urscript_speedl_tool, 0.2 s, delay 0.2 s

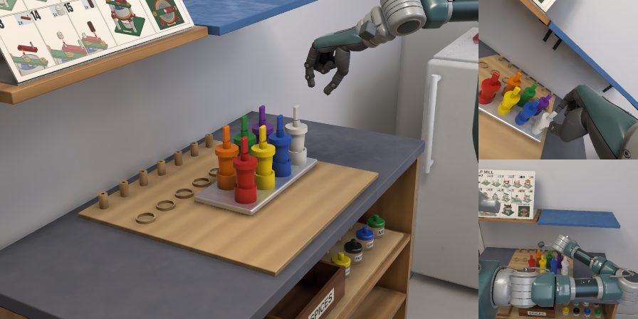R 153 396 1340, -24 96 15, -81 -28 51, 10, tips 15 29 124, 15 65 125, 7 44 74, -10 40 66, -22 39 60. Base. Camera 613, -1 38 92, 100 2 0

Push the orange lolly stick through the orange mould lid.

halt
